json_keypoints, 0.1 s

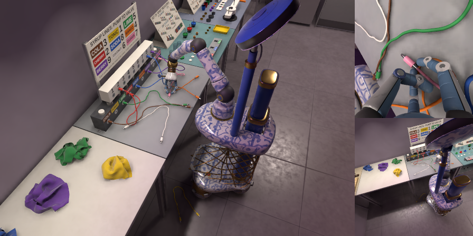R 481 -70 868, -10 56 -82, 15 -81 -57, 25, tips 0 28 102, 15 7 145, -15 8 146. Base. Camera -143 1226 2169, 27 -62 -74, -92 -39 -1
{"arm": {"points": [493.6, -137.1, 967.0, 478.1, -51.5, 881.3, 484.8, -88.2, 855.4], "thumb": [0.0, 28.4, 102.1], "index": [15.0, 6.6, 145.3], "middle": [-15.3, 8.2, 146.0]}, "base": [0.0, 0.0, 0.000]}

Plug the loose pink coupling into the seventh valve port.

{"arm": {"points": [493.2, -136.3, 965.1, 477.2, -50.2, 879.8, 483.9, -87.6, 853.3], "thumb": [0.0, 28.3, 101.7], "index": [15.4, 8.5, 146.0], "middle": [-15.4, 8.8, 146.1]}, "base": [-0.1, 0.0, 0.000]}
